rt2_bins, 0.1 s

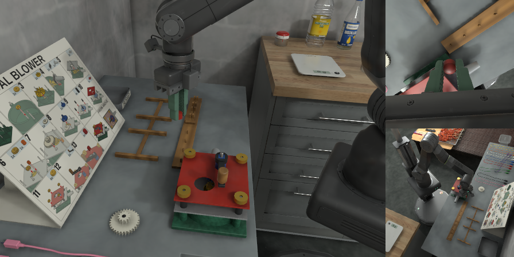R 503 182 160, -1 0 -100, -5 -100 0, 18. Base. Camera 145 662 514, 46 -70 -55, -82 -57 3

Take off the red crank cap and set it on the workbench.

0 144 125 122 129 128 116 254 128 128 128
